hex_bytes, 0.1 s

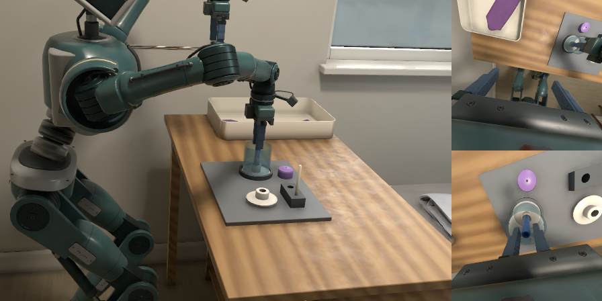R 136 580 1463, 0 100 0, 18 0 -98, 26. L -3 339 1676, 0 100 0, 19 0 -98, 110. Base. Camera 691, 3 39 92, 100 -7 0

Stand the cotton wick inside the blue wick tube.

7FD7FE7F5800800800C2B800800800800800800000800800800
